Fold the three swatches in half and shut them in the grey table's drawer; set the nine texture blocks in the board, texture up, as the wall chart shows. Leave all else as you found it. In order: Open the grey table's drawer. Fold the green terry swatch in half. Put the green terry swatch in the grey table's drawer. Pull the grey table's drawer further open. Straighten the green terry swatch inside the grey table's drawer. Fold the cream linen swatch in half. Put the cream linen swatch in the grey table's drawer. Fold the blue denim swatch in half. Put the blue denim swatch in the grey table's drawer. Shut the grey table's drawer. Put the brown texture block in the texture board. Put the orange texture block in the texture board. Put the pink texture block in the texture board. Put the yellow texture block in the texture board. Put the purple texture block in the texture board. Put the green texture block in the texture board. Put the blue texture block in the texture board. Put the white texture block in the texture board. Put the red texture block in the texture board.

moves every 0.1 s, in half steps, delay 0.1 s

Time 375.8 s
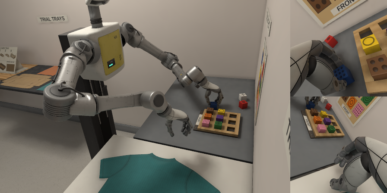C528 R522649448498600501596501527038t514524634i525578636m507578636r489579631e417576411 L588672542502600500401503510031t515471634i526425636m507424635r489430631e531626629

Lt502479494
Lt502479494
Lt502479493
Lt502479494
Lt502478494
Lt502478494
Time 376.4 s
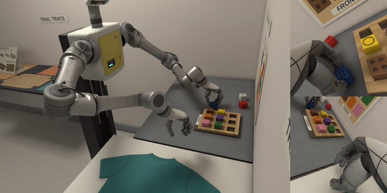C528 R522649448498600501596501527038t514524634i525578636m507578636r489579631e417576411 L589672542502600500401503510031t515472634i525426635m507425636r489431631e531626629

Lt502478494
L499496503t502478494
L499484503t502478494
L498468501t502478494
L498450501t502478494e518478496
L499440498t502478494e524472494
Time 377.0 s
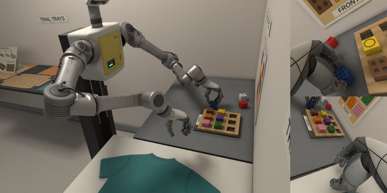C528 R522649448498600501596501527038t514524634i525578636m507578636r489579631e417576411 L589669542503600500401503510031t515472634i525426635m507425636r489431631e532626629

L509442487500504500500t502478494
L518452468501508502500t502478494
L531470447501514502500t502478494m499508497
L537488432500518500500t502478494
